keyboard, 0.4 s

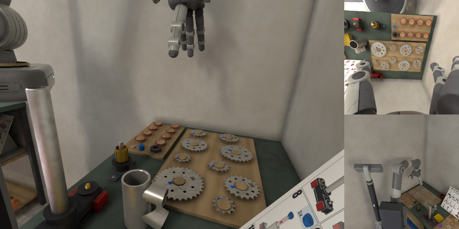R 33 -12 571, 0 100 0, 32 0 95, 152, tips 0 -93 176, 30 125 157, 0 90 178, -30 125 157. Camera 320, 1 31 95, 100 -4 0

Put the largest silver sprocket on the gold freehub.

> f10 s1
